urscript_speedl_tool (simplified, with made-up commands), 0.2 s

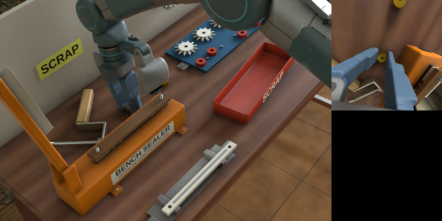R -129 726 764, 15 98 -13, 73 -20 -65, 22. Base. Camera 740, -6 69 72, 100 8 0

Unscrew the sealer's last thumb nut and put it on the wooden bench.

speedl(in_tool([0.000, -0.001, -0.003, 0.00, 0.00, 0.00]), a=5)
rq_move(150)
set_base([0.000, 0.000, 0.00])
